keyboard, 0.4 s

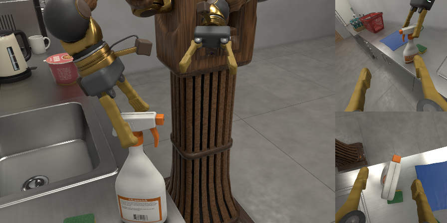R -72 283 468, 42 91 -4, -11 1 -99, 100. L 83 250 651, -20 42 -89, -98 0 22, 100. Camera 1446, -2 49 87, 100 4 0

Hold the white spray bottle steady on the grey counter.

R> w1 x40
